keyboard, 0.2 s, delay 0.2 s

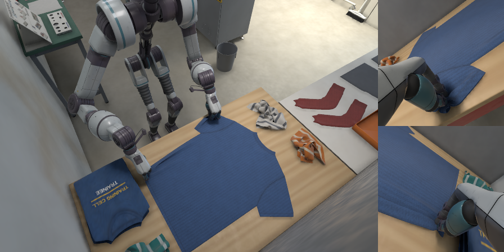R -229 1150 482, 0 100 0, 53 0 -85, 0, tips 18 52 153, 30 60 154, 6 63 154. L 136 1149 842, 0 100 -1, -52 1 86, 0, tips 21 -47 154, 32 -63 155, 6 -61 154. Base. Camera 1971, 0 83 56, 100 0 0

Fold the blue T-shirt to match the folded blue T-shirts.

R> r6 L> r6
